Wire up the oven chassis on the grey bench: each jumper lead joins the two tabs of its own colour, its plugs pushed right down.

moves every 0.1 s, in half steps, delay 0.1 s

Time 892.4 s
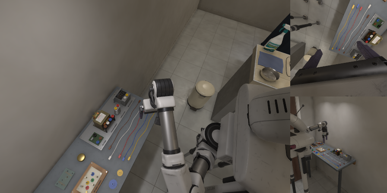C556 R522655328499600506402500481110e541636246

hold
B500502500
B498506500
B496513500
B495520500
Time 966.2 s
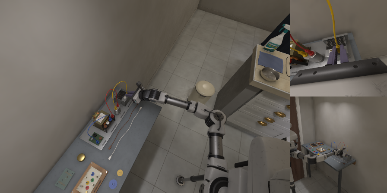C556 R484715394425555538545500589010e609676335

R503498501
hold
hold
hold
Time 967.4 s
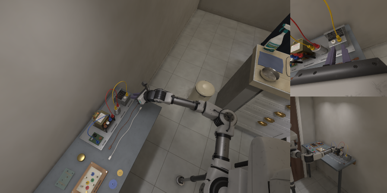C556 R495709385434566537558513581018e617667331

R498494429449540482500
R488498419449540482500e449450501
R483500412448540485500e445456501
R476504404448540485500e441466502
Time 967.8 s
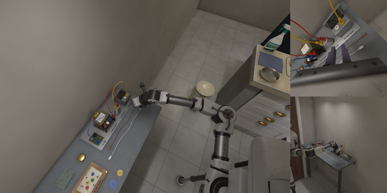C556 R494708370453584526580529552018e610657331

R470508398448538485500e439496509
R463510392450538484500e435512513
R461512385450538484500
R457514381450538484500
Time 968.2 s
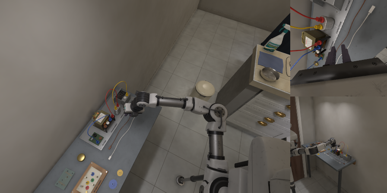C556 R488709349467594504594532515018e597654332

R453516381452536485500e434510505
R451520382455534487500e435510502
R451522382457534486500e439516501
R450524384459532487500e439524501
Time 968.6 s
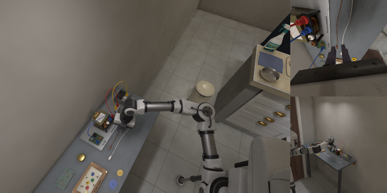C556 R478713324476595480596521481018e584656333

R449528387462530488500e441528500
R454534395464528489500e447532500
R459538409469524490500e455534499
R470538434481514494500e466532500
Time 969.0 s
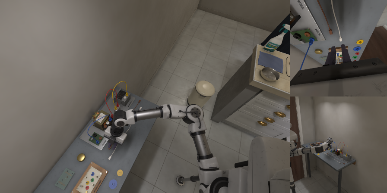C556 R468719301478589460591504458018e572661333

R481536458491506499500e478520499
R491524482
hold
hold
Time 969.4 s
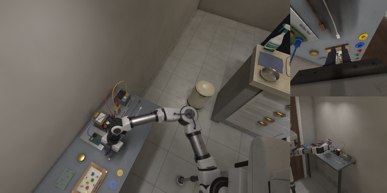C556 R464725293477587456589499454018e566666333

hold
R502512499e501496502
R504526499
R506540498
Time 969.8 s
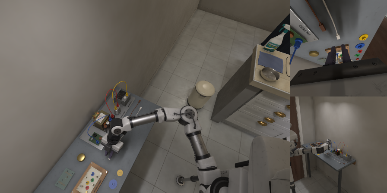C556 R465727293477587455589500454018e566666333

R506546498503498501500
R502538499
R500530500
R500522500
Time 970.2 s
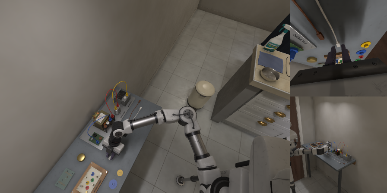C556 R465735293477587456589501455018e567669334

R500514500
R500506500
hold
hold
R500502500500500500482
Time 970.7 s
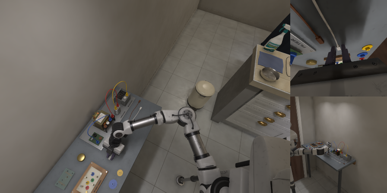C556 R465737293477587456589501454018e566671334

hold
hold
hold
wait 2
R498492501
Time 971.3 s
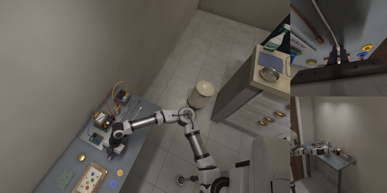C556 R466737293477587456589500455010e566671334

R497478497
R495456493505496502500e496468495
R493440486517488505500e490444489
R490428484529480509500e485428482
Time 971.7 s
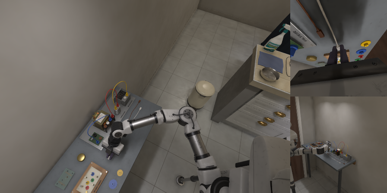C556 R465731292477588458590503456010e566668334

R488424485539472514500e483422476
R489428493543466514500e487426475
R489434500545466513500e488458483
R492442507547466513500e492492495
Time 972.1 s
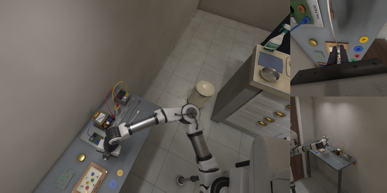C556 R462716290475594479596520479010e563653329

R493448515546466515500e497494497
R493452522546468515500e502494499
R495458527546468515500e508492499
R497466533546466515500e513506506
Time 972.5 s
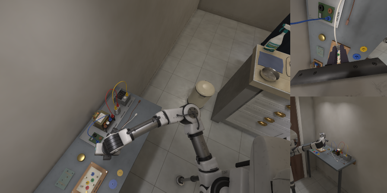C556 R461705293467594503594532512010e562651328

R498470541546466515500e519502506
R497474546546468515500
R497480550548468515500e533504509
R499486558547468513500e538522516
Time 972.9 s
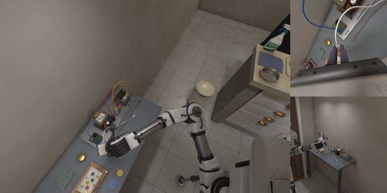C556 R460699302454585524583533545010e566650329

R500492564545468513500
R498496571546466515500
R498504577546466515500e564514513
R498512584546468515500e566520512
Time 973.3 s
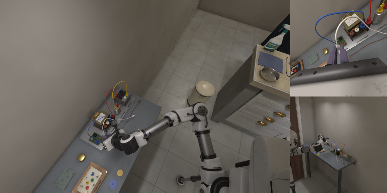C556 R460698316438569537566521573010e576654332

R496522591546468515500e564534513
R497528586538472512500e555542512
R497532575526482508500e539540509
R496530554512492504500e519532506
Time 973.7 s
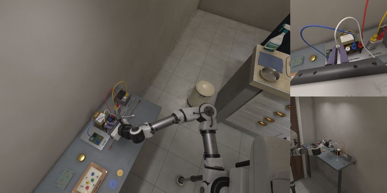C556 R459703333424552539547502588010e588660335

R497528533505496502500e508524504
R497518516
hold
R500502500
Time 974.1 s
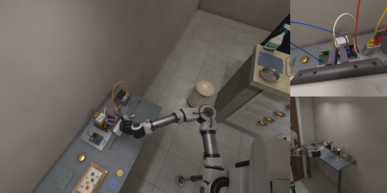C556 R459708339422549539544499590010e591666336

hold
hold
R501506502
R501514502
R501516502
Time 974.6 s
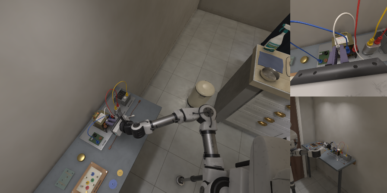C556 R459708339422549539545500590010e591666336

R501512502
R500508500
R500506500
R500506500
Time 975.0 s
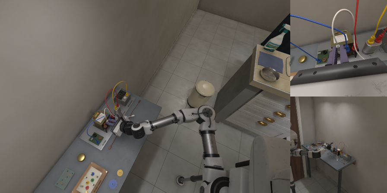C556 R459711340422549539545500590010e591668336

R500506500
R500506500
hold
hold
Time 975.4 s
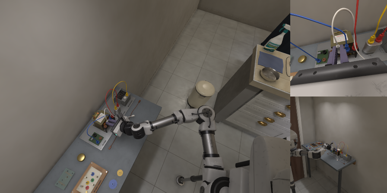C556 R459711340422549539545500590010e591669336

R498512501
R498520501
R497524503
R495528504
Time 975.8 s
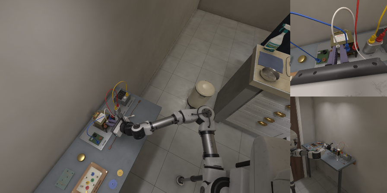C556 R459712339421548539544500590010e591671337

R495524504
R495524504
hold
hold
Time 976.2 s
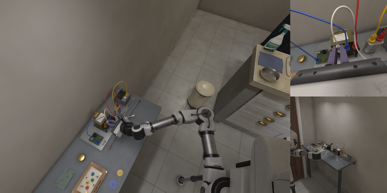C556 R459713339421547539544499590010e591672337

R497516503e496490499
R499510503e497484499
R501504502
R501500502497502497510
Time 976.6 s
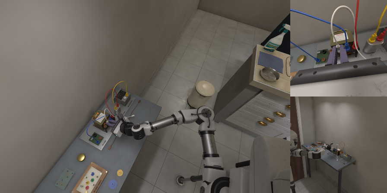C556 R459713339421548539544500590010e591671337

R503498501499502498505
hold
hold
R500500500
